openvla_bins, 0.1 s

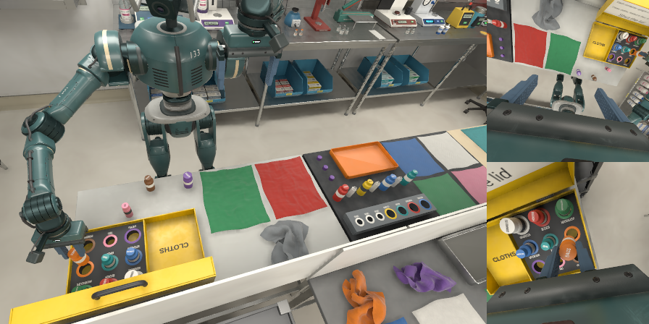R -498 268 740, -8 75 65, -97 9 -22, 30. L 5 -191 595, -13 62 77, -95 16 -28, 110. Base. Camera 961, 13 -62 -77

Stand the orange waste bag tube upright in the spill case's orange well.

125 137 134 128 128 128 60 128 128 128 128 128 128 255 128 128 128
